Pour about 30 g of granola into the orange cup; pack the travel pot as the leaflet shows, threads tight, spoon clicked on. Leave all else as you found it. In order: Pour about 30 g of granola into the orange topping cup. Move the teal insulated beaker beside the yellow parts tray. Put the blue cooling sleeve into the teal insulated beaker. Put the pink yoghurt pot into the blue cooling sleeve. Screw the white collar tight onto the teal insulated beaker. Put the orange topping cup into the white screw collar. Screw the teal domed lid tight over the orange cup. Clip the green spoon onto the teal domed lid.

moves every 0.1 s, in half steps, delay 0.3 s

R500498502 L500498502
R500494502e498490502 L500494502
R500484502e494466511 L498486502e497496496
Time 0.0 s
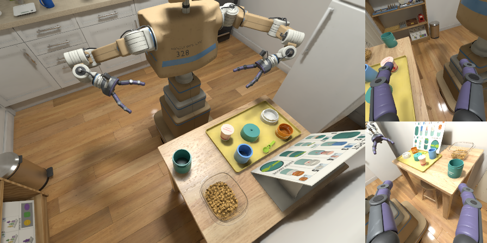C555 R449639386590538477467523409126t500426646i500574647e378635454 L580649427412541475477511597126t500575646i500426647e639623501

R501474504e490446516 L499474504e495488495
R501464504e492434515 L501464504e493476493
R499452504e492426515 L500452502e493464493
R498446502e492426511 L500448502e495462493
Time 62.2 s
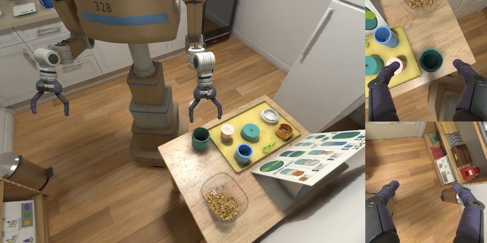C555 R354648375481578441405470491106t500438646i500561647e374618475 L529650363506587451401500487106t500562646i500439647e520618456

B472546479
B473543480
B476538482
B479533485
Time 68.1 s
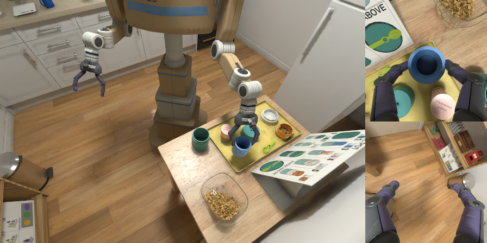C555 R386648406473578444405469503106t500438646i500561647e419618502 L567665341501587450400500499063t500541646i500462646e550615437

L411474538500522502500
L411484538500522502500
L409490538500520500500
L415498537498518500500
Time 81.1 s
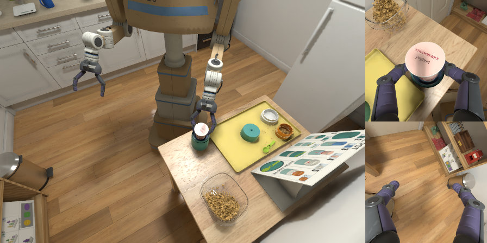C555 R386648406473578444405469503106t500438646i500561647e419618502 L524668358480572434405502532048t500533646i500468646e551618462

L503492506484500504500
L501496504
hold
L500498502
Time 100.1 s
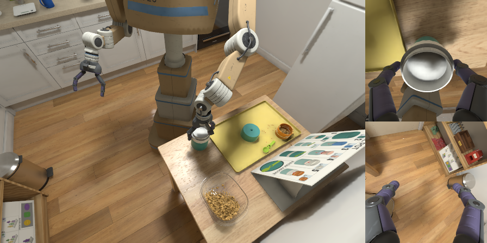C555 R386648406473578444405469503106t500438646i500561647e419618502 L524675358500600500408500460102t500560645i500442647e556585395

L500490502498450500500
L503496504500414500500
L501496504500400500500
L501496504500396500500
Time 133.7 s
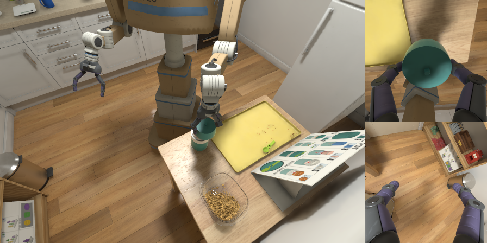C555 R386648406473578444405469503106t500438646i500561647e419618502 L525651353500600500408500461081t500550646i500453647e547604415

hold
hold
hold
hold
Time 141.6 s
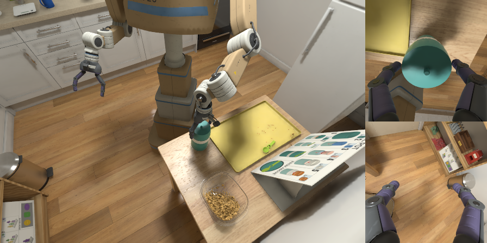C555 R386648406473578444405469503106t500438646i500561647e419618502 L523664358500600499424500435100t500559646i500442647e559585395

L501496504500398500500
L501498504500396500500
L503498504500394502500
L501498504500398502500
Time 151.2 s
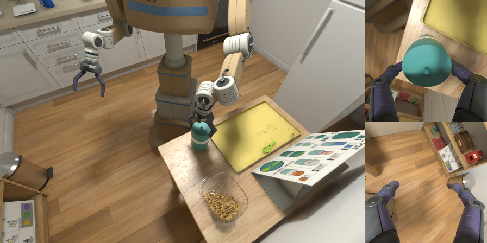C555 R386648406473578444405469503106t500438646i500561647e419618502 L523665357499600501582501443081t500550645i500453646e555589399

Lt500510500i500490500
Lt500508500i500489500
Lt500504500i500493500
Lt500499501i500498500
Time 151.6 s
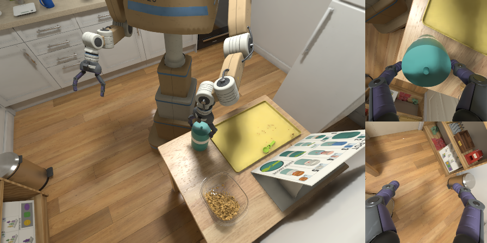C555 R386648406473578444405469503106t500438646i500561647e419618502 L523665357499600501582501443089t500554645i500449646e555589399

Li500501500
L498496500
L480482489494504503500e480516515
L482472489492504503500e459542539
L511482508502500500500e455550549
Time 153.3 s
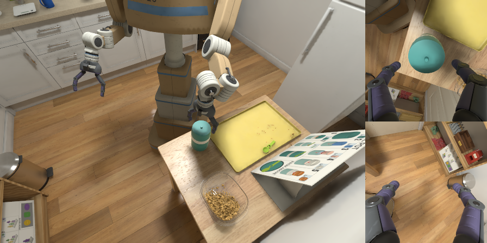C555 R386648406473578444405469503106t500438646i500561647e419617502 L523654357499600501581501442101t500559646i500441646e537598410

Lt500503501i500497501
Lt500509501i500492501
Lt500511501i500487501
Lt500510500i500488500
Lt500508499
hold
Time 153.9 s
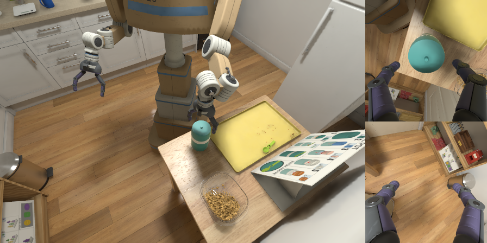C555 R386648406473578444405469503106t500438646i500561647e419617502 L523654357499600501582501442108t500562647i500438647e537598410

Lt500502499
hold
hold
L503496483500482500500t500493500i500507500e524496484
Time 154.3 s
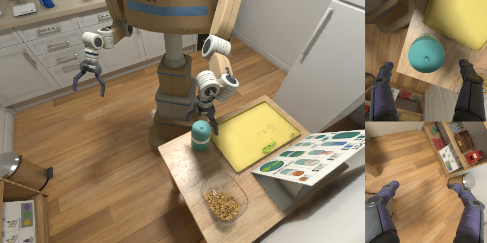C555 R386648406473578444405469503106t500438646i500561647e419617502 L523654357499600501582501442126t500574646i500426647e537598410

L509496464500464500500t500487500i500512500e543492475
L534498458500448500500t500488500e545494479
L559496461500436500500t500491500i500510499e544498485
L574496468498432500500t500494500i500510500e541502492
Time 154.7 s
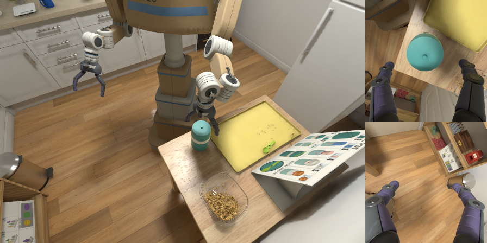C555 R386648406473578444405469503106t500438646i500561647e419618502 L523653355499600501584501446126t500573646i500427647e539597409

L578496478498432500500t500495500i500511500
L581498487500430500500t500495500i500511500
L582498491500430500500t500494500i500504500
L580498496500432498500t500493500i500504500
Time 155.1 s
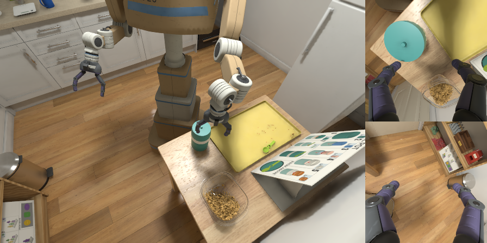C555 R386648406473578444405469503106t500438646i500561647e419618502 L536653346499600501600501493098t500558646i500443647e548597406

L581496498500432498500t500499500i500501500
L583498499500430498500t500495500i500516499
L581498500500432498500t500499500i500502500
L579498502500434498500t500497500
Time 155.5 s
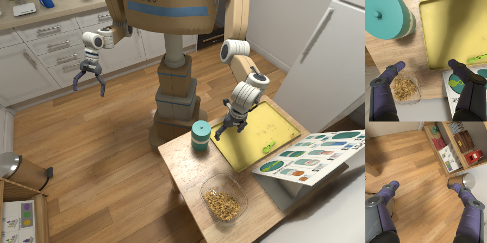C555 R386648406473578444405469503106t500438646i500561647e419618502 L553654344499600501590501544084t500551646i500450647e555598407

L580498506500432498500t500498500
L578500508500432498500
L578500508498432498500
L579500512500432498500
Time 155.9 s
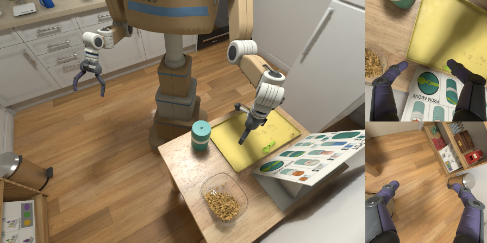C555 R386648406473578444405469503106t500438646i500561647e419618502 L570654344499600501557500582078t500549646i500455647e563599408

L579500514500432498500
L577500516500432498500
L574502523500434498500
L572504533500432498500
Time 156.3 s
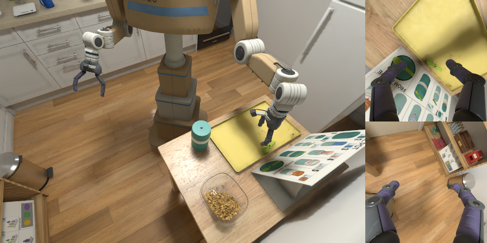C555 R386648406473578444405469503106t500438646i500561647e419618502 L588655346499600501508500600078t500547646i500453647e570600410

L563506539500434498500
L535508545500444498500
L509506543500458498500
L496502529500476498500
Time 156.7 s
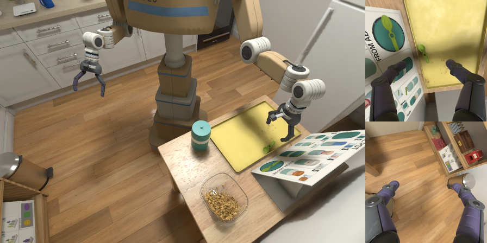C555 R387648406473578444405469503106t500438646i500561647e419618502 L604656351499600500458500591078t500547646i500453647e577600412

hold
L498498502
hold
hold
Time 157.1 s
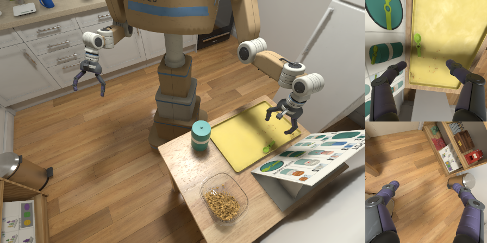C555 R386648406473578444405469503106t500438646i500561647e419618502 L607658358500600499436501577078t500547646i500453647e577605418

hold
L496496503
L496494503
hold
hold
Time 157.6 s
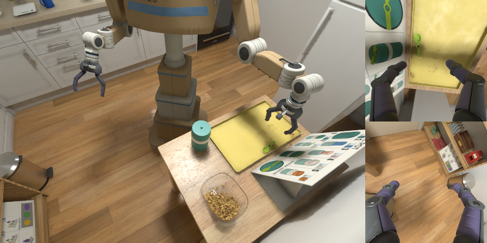C555 R386648406473578444405469503106t500438646i500561647e419618502 L607658357500600500436500577078t500547646i500453647e577605418

hold
R498502502 L498500502
R498512502e513514494 L498512502e500512498
R498528502e519532489 L498526502e500528498
R498540502e524542488 L498540502e500540498
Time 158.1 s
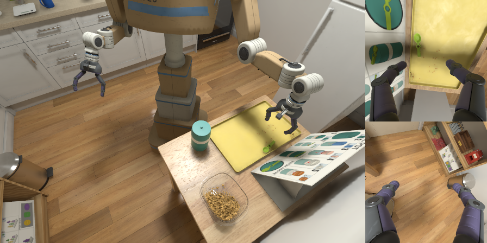C555 R386648406473578444405469503106t500438646i500561647e419618502 L607658357500600500436500577078t500547646i500453647e577605419

R498550502e533542489 L498548502e500542500
R498550502e529542489 L498548502e500542500
R499544504e515542492 L499542504e500542500
R497538505e505542495 L498536502e500542498
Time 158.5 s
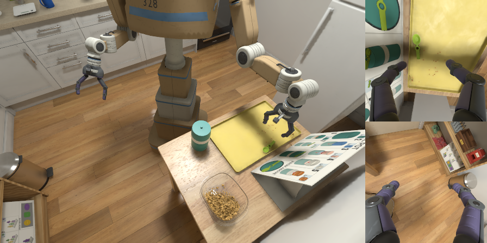C555 R387655406473578444405469503106t500438646i500561647e423623500 L606665357500600500436500577078t500547646i500453647e577610419

R496540503e507542493 L498536502e500542498
R498540502e509542491 L498538502e500542498
R498540502e509542493 L498536502e500540498
R498540502e511542490 L498538502e500542498
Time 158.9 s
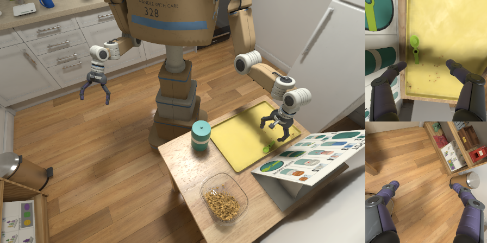C555 R386665406473578444405469503106t500438646i500561647e428632499 L606675358500600500436500577078t500547646i500453647e577619419

R498534502e505542491 L498532502e500542498
R498520502e493538491 L498520502e500534498
Le502516498
hold
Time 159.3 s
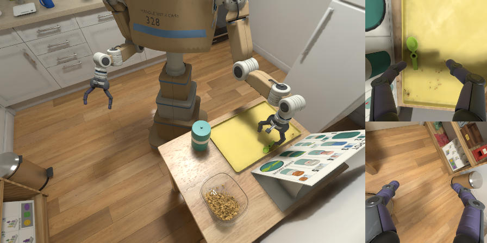C555 R387674406473578444405469503106t500438646i500561647e431641498 L606684358500600500436500577078t500547646i500453647e576629419

hold
hold
hold
L498512502
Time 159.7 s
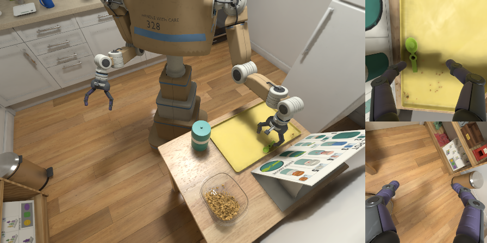C555 R386675406473578444405469503106t500438646i500561647e430646497 L606686357500600500436500577078t500547646i500453647e576633419

L499528504500498500500
L499532504
L499526504
L495516507
L492508511
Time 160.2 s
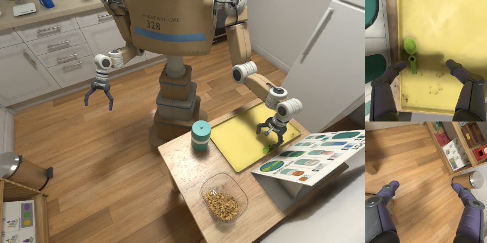C555 R386675406473578444405469503106t500438646i500561647e430646497 L606689358500600500436500577078t500547646i500453647e576633419

L487502518
L480502525
L476502528i500504500
L476502528502500502500i500506500
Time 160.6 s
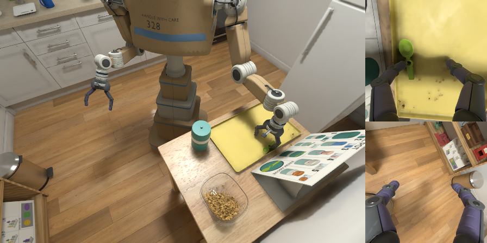C555 R386675406473578444405469503106t500438646i500561647e430646497 L606693359500600500435500576079t500547646i500452647e576634420

L478500528i500508501
L478500528i500509501
L487496518i500509501
L493494509t500497499i500504501
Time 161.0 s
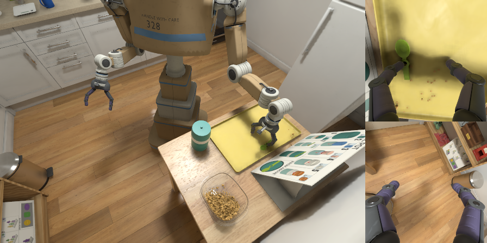C555 R386675406473578444405469503106t500438646i500561647e430646497 L602693363501600499435501576083t500547646i500448646e572638425

L500490502t500491492i500499500
L504488497t500491491
L510490488t500492490
L517494481t500490490
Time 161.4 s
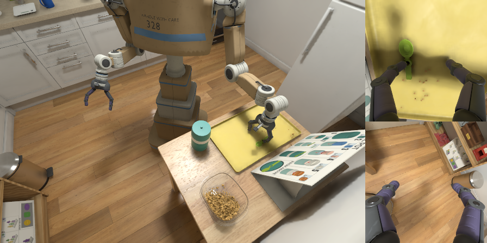C555 R386675406473578444405469503106t500438646i500561647e430646497 L599693366500600500436501576077t500547646i500453647e570640428

L519494479t500491492
L517494481
L510496488
hold
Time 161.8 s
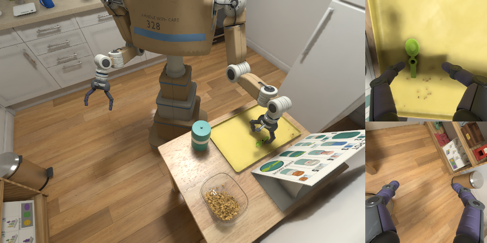C555 R386675406473578444405469503106t500438646i500561647e430646497 L601692364500600500435500576068t500535635i500451647e572638425

hold
Lt500500506i500512500
L498496502t500509508i500505500
Lt500499501i500512490
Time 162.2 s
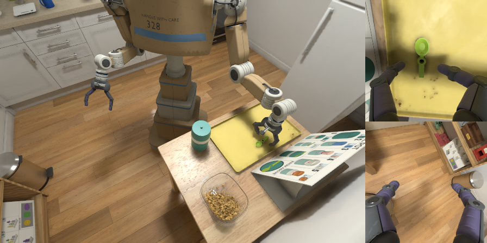C555 R387675406473578444405469503106t500438646i500561647e430646497 L604692361500600500435500576061t500528630i500450647e574636422

Lt500497496i500511484
Li500511485
Lt500497497i500510491
Li500510497
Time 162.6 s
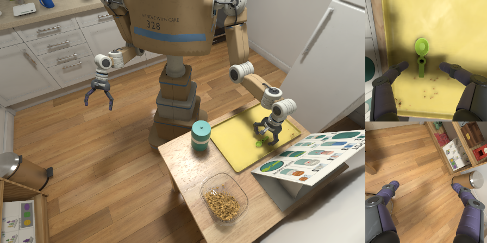C555 R387675406473578444405469503106t500438646i500561647e430646497 L604692361500600500435500576058t500533636i500458645e574636422

Lt500500501i500504499
Lt500499502i500514495
Lt500495499i500504500
Lt500490496i500509497
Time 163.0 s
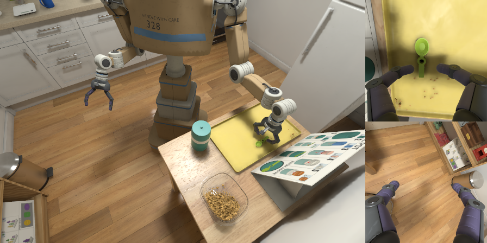C555 R386675406473578444405469503106t500438646i500561647e430646497 L604692361500600500435500576037t500527630i500472631e574636422

Lt500483491i500516492
Lt500482490i500522487
Lt500505503i500494504
hold
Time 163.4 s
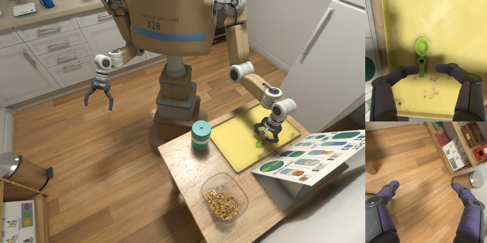C555 R386675406473578444405469503106t500438646i500561647e430646497 L604692361500600500435500576025t500522630i500481629e574636422

hold
Lt500505502
hold
hold
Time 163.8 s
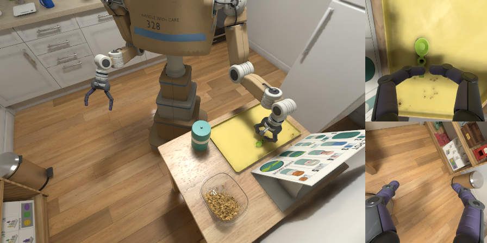C555 R386675406473578444405469503106t500438646i500561647e430646497 L604692361500600500435500576014t500517628i500487628e574636422

L504506497500506500500i500499500
L507516493500510500500
L507518493500510500500
L503516495498508500500
